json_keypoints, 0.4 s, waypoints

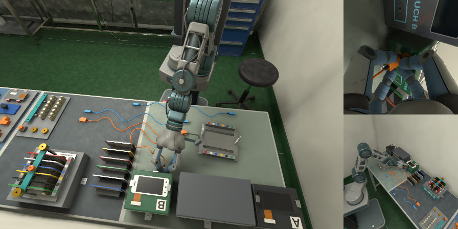R 681 135 58, 78 3 -63, 53 -56 63, 12, tips 0 -23 155, 8 0 150, 0 8 150, -24 0 157. Base. Camera 822 217 689, -51 -18 -84, -34 94 0
{"arm": {"points": [587.3, 131.2, 133.5, 672.4, 143.8, 48.3, 689.2, 125.9, 68.4], "thumb": [0.0, -22.6, 155.3], "index": [7.9, 0.0, 150.0], "middle": [0.0, 8.1, 150.1], "ring": [-23.8, 0.0, 156.5]}, "base": [0.0, 0.0, 0.000]}

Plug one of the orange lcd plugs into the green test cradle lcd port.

{"arm": {"points": [584.7, 130.4, 133.6, 674.6, 140.1, 54.1, 685.0, 128.6, 67.1], "thumb": [0.0, 14.6, 128.9], "index": [-27.0, 0.0, 116.1], "middle": [0.0, -26.8, 115.6], "ring": [28.2, 0.0, 110.5]}, "base": [0.2, 0.0, 0.000]}
